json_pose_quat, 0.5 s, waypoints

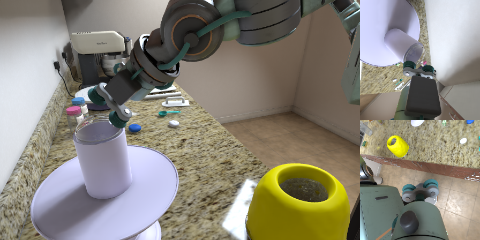R 380 -14 1335, 2 63 -77, 94 -28 -21, 40. L 572 748 1242, 75 9 -66, 65 9 75, 40. Camera 313 994 1384, 41 -80 -44, -89 -45 -2
{"right": {"position": [0.380, -0.014, 1.335], "rotation": [0.272, -0.776, -0.534, -0.198], "gripper": 0.040}, "left": {"position": [0.572, 0.748, 1.242], "rotation": [0.274, 0.599, 0.686, 0.309], "gripper": 0.040}}

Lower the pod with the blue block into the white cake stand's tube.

{"right": {"position": [0.378, -0.015, 1.336], "rotation": [0.271, -0.776, -0.534, -0.199]}, "left": {"position": [0.508, 0.740, 1.293], "rotation": [0.296, 0.592, 0.673, 0.331]}}
